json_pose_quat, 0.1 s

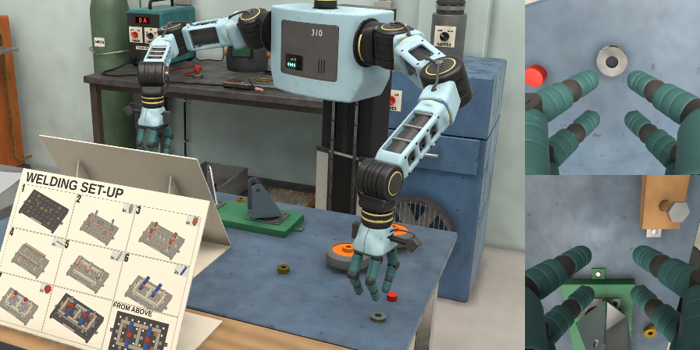R 403 -299 938, 0 0 -100, -94 -35 0, 30, tips 19 -23 131, 19 23 131, -19 23 131, -19 -23 131. L 493 501 865, 0 0 -100, 100 9 0, 21, tips 19 18 131, 19 -18 131, -19 -18 131, -19 18 131. Base. Camera 1481 1164 1495, -68 -66 -33, -70 71 1
{"right": {"position": [0.403, -0.299, 0.938], "rotation": [0.001, 0.821, -0.571, 0.000], "gripper": 0.030, "thumb": [0.019, -0.023, 0.131], "index": [0.019, 0.023, 0.131], "middle": [-0.019, 0.023, 0.131], "ring": [-0.019, -0.023, 0.131]}, "left": {"position": [0.493, 0.501, 0.865], "rotation": [0.002, -0.674, -0.738, 0.000], "gripper": 0.021, "thumb": [0.019, 0.018, 0.131], "index": [0.019, -0.018, 0.131], "middle": [-0.019, -0.018, 0.131], "ring": [-0.019, 0.018, 0.131]}, "base": [0.000, 0.000, 0.000]}

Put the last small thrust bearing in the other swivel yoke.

{"right": {"position": [0.403, -0.299, 0.939], "rotation": [0.001, 0.821, -0.570, 0.001], "gripper": 0.031, "ring": [-0.019, -0.024, 0.131]}, "left": {"position": [0.493, 0.500, 0.850], "gripper": 0.020, "index": [0.019, -0.019, 0.131], "middle": [-0.019, -0.019, 0.131], "ring": [-0.019, 0.019, 0.131]}}
